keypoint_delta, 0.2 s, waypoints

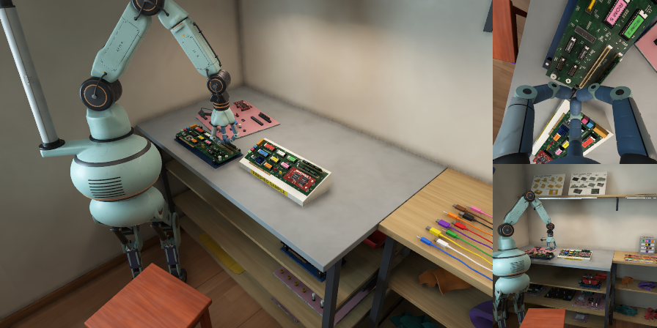R -129 719 1243, -1 100 0, 77 1 63, 7, tips 0 -14 133, 8 6 132, -8 6 132. Base. Camera 805, -3 55 83, 100 6 0

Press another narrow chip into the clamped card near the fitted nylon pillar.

R500500500504500503497500498t500503498i500498499m501498499 B500500500
